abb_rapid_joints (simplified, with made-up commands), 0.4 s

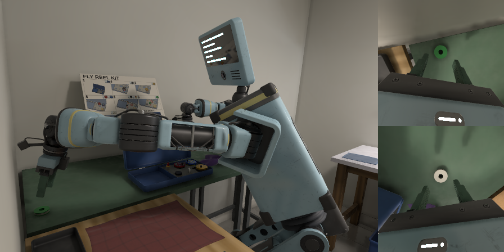R joints 130 58 -96 107 -86 90 -146, 501 -307 86, -1 -1 -100, 25 -97 1, 60. L joints 135 52 -111 64 91 -74 47, 651 506 85, 21 16 -96, 57 -82 -1, 60. Torso joints 336. Base. Camera -18 959 432, 36 -91 -18, -92 -38 5
T_ROB_R: MoveAbsJ [129.8,57.6,-95.6,106.8,-85.7,90.4,-145.6], v10, fine, tool0;
T_ROB_R: g_MoveTo 60.3;
T_ROB_L: MoveAbsJ [135.2,52.0,-110.9,63.9,90.5,-73.9,46.8], v10, fine, tool0;
T_ROB_L: g_MoveTo 60.3;
Set_torso [335.8];
Set_base [0.0,0.0,0.0];

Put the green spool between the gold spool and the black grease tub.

T_ROB_R: MoveAbsJ [129.8,57.6,-95.7,106.7,-85.6,90.4,-145.6], v10, fine, tool0;
T_ROB_L: MoveAbsJ [133.6,51.4,-110.7,62.7,90.3,-72.7,46.2], v20, fine, tool0;
Set_base [-0.1,-0.2,0.0];
